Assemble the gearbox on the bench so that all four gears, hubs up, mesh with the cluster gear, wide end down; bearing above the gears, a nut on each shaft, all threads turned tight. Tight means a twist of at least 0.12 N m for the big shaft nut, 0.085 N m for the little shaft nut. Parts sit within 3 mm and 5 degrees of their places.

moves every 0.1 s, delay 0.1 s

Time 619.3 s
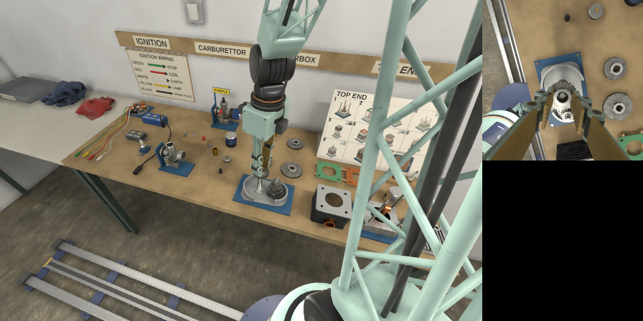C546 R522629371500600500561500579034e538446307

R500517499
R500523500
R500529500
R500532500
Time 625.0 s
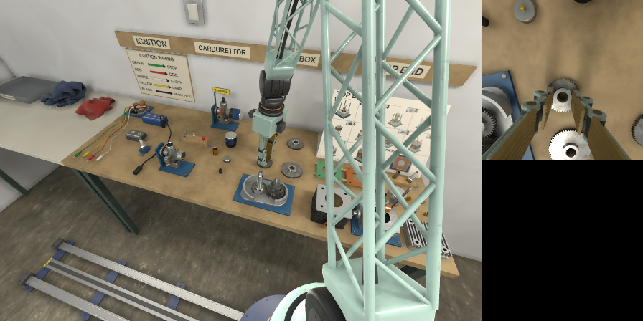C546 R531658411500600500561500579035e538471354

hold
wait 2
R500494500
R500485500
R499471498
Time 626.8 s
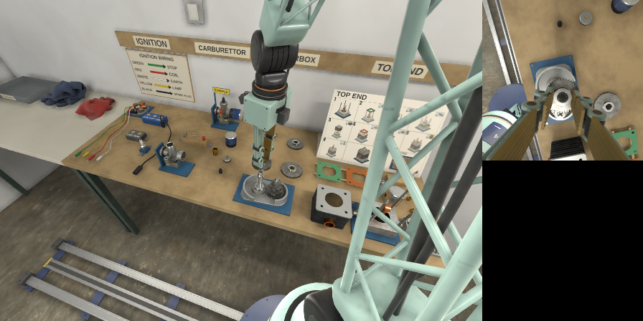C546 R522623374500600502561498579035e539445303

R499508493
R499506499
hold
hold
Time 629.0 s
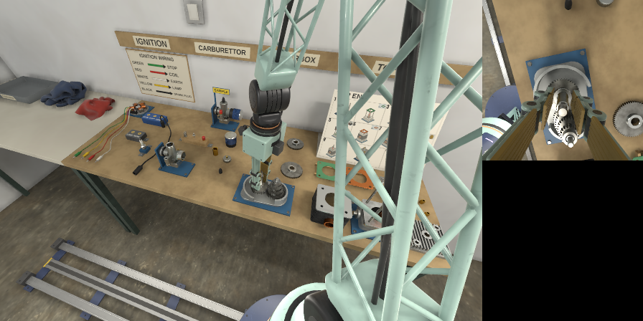C546 R522648371500600500561500579035e533455326

hold
hold
hold
hold
hold
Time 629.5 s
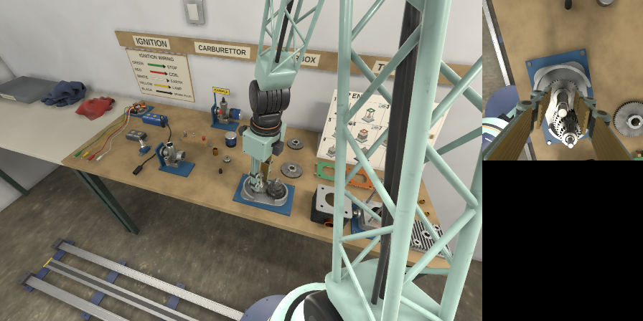C546 R522648371500600500561500579046e533455326

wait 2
R500494500
R500485500
R500471499
R501460501
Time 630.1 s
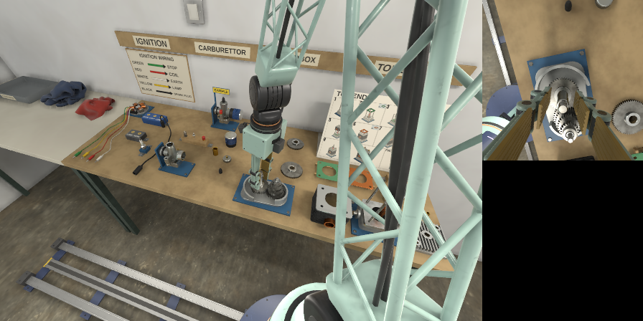C546 R522644371500600500561500579046e533453324

R502456503
R505460508500500500503
R513472519
R521484530
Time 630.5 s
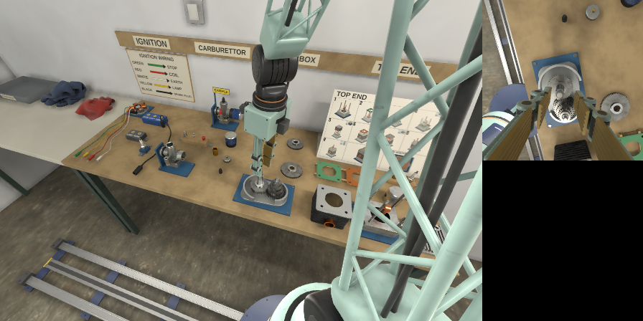C546 R523627373500600501561499579047e538446307

R527497541
R530504545
R532509547
R532512547
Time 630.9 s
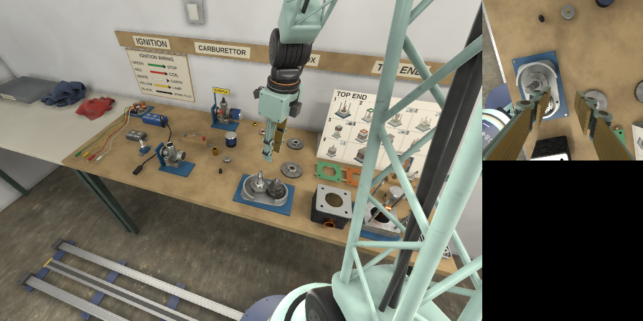C546 R534625389498600499561501579049e543448313

R532514545
R532515545
R531515546
R531515546
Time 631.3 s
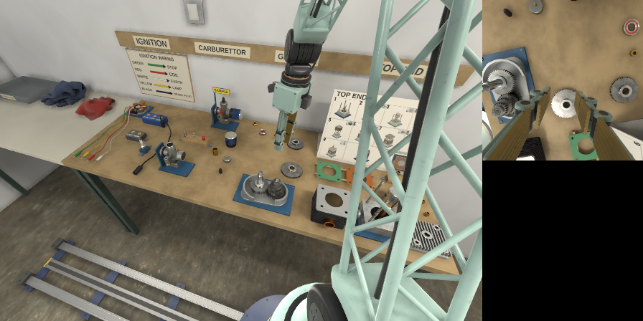C546 R547631407498600499561502579049e549455330

R532515545
R532515545
R531515545
R531516545
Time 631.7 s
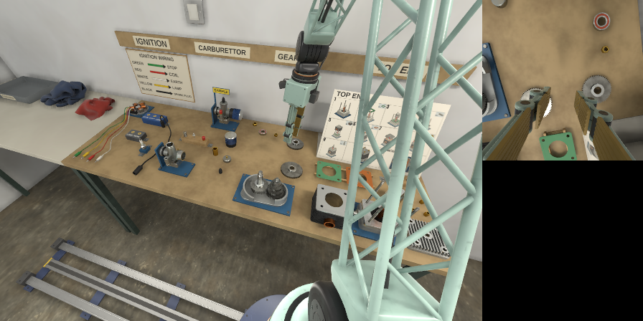C546 R560636425498600499561502579049e555464345

R528521540
R524527533
R515530522
R509528513
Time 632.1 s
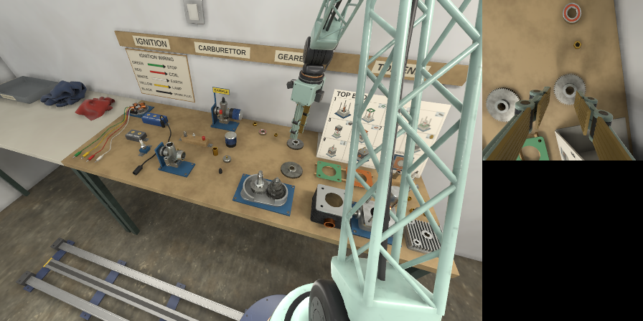C546 R570645440499600498561502579049e561474359

R504521505
R502514501
R500507500
hold
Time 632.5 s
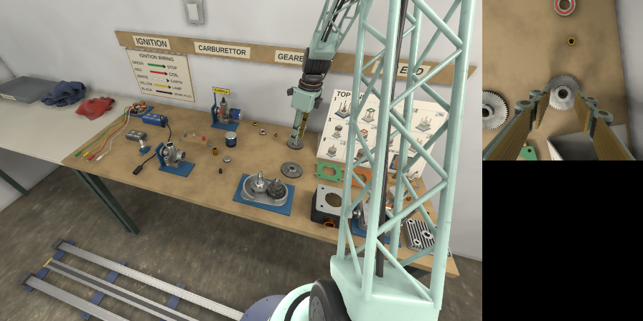C546 R572653442499600500561501579049e563480365

hold
hold
R501506500
R501512499
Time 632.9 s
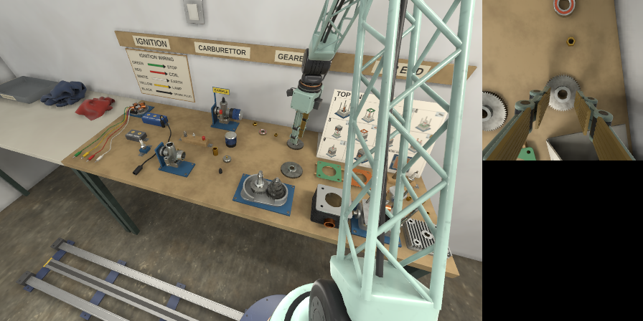C546 R572653443500600500561500579049e563480365

R500514500
R500511500
R500506500
hold
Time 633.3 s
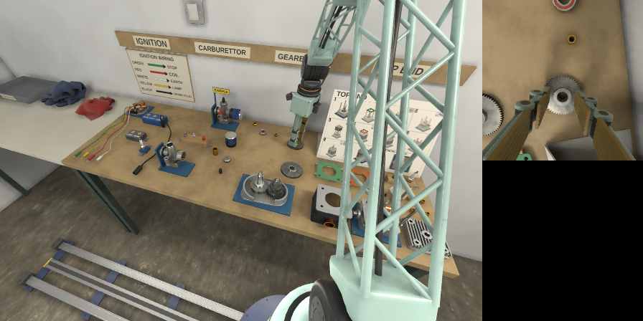C546 R572658443500600500561500579049e563482367

hold
R500500500500500500460
R500500500500500500460
R500500500500500500460
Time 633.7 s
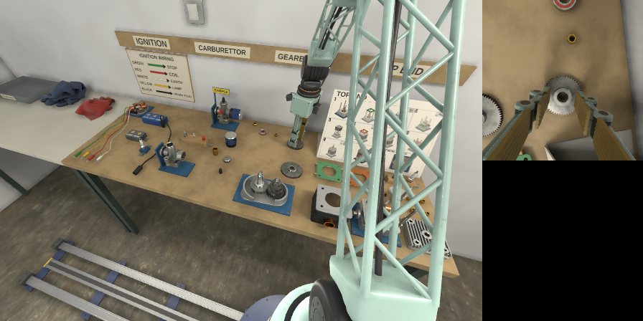C546 R572658442500600500561500579048e563482368

R500500500500500500460
R500500500500500500490
R500500500500500500490
R500500500500500500490
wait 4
R500493500
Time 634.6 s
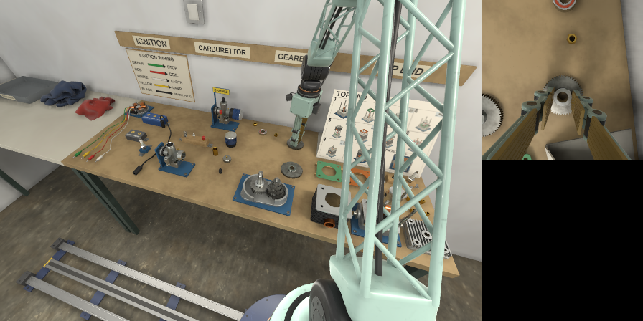C546 R572658442500600500561500579035e563482368

R500484499
R497469496
R493459491
R485459479
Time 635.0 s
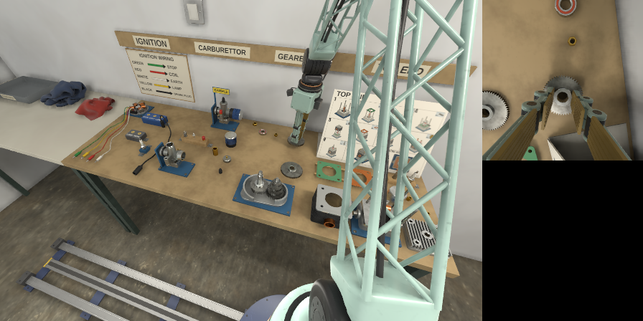C546 R571650441500600501561500579035e562479364

R477467467
R471476458
R469480455
R469482454
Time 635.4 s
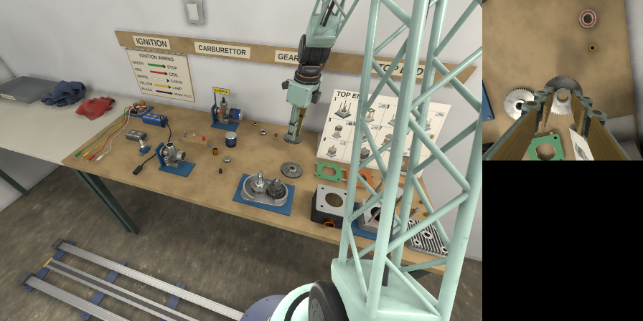C546 R561637427501600502561498579035e557467349

R468483455
R468482454
R469482454
R469482454
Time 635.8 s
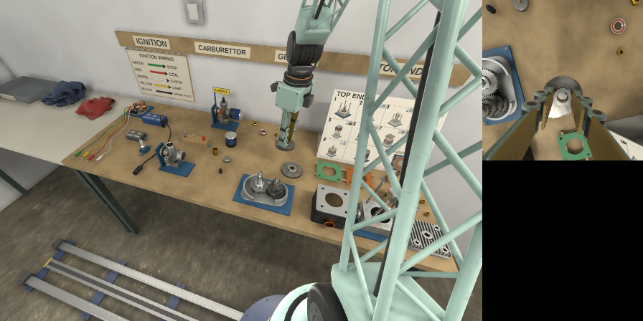C546 R548631409501600502561498579035e550457333

R468483454
R468485454
R468487454
R469491455
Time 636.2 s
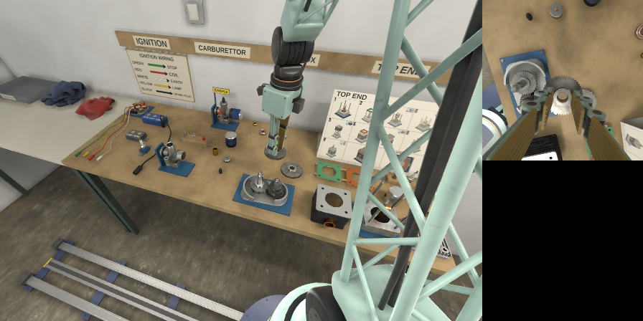C546 R535624390501600502561497579035e544449316

R471495457
R475500464
R481503473
R489506485
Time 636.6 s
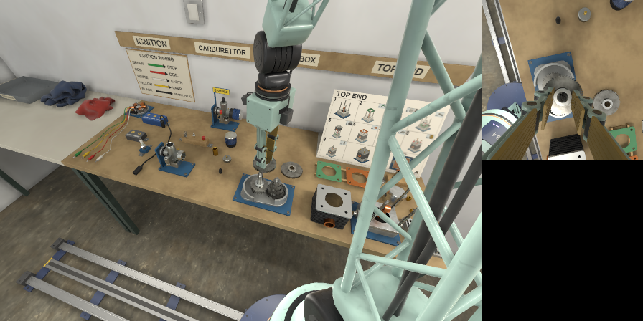C546 R524623374501600502561498579035e540445303

R495507493
R498505499
hold
R500499500
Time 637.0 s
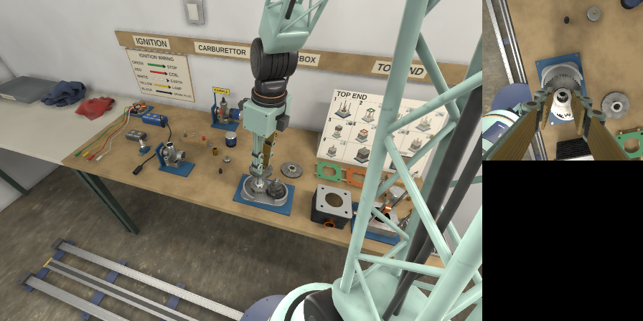C546 R522625371500600500561500579035e539445303

hold
R500500500
R500503500
R500507500
R500510500
R500512500
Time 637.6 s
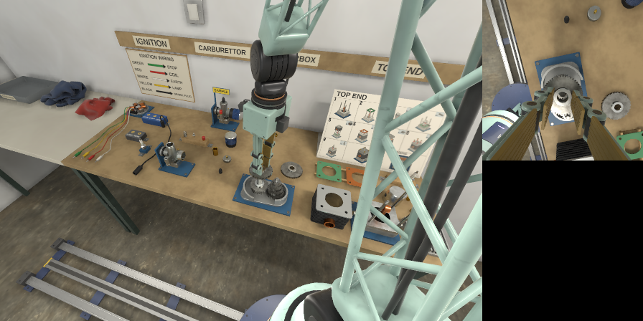C546 R522627371500600500561500579035e538446305

R500513499
R500515500
R500519500
R500522500
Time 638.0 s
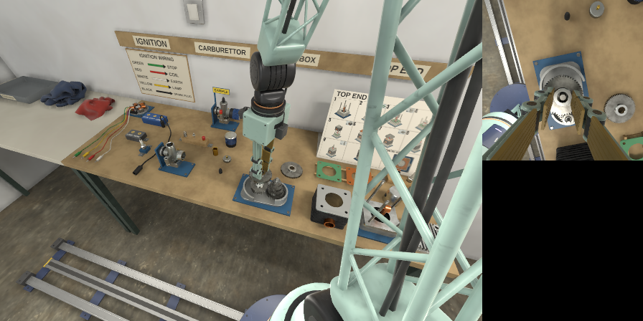C546 R522633371500600500561500579035e537448311

R500520499
R500515499
R500510500
R500507500
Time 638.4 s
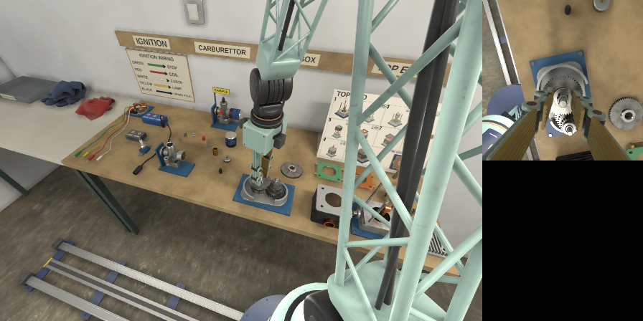C546 R522642370500600500561500579035e535451319

hold
hold
R500501500500500500512
hold
hold
